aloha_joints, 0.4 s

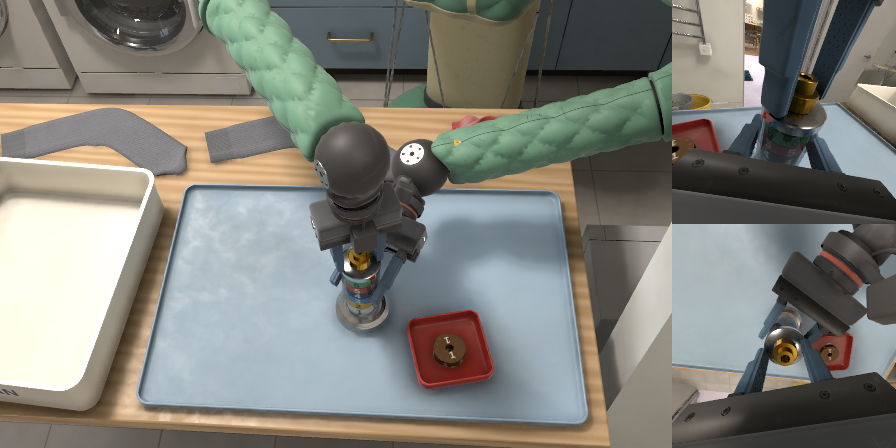R joints 102 5 -95 59 -77 92 -168, 934 133 162, 0 0 -100, -67 74 0, 46. L joints 103 40 -116 107 10 -57 -76, 946 133 97, 96 -9 -26, -9 -100 0, 57. Torso joints 507. Camera 1428 386 1023, -50 -29 -82, -42 90 -6
[1.801, 0.690, -2.018, 1.876, 0.171, -0.999, -1.330, 0.52, 1.787, 0.086, -1.665, 1.035, -1.353, 1.609, -2.928, 0.42, 0.507]

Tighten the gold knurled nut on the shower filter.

[1.798, 0.689, -2.018, 1.875, 0.169, -0.999, -1.328, 0.43, 1.787, 0.085, -1.666, 1.033, -1.351, 1.613, -2.932, 0.19, 0.507]
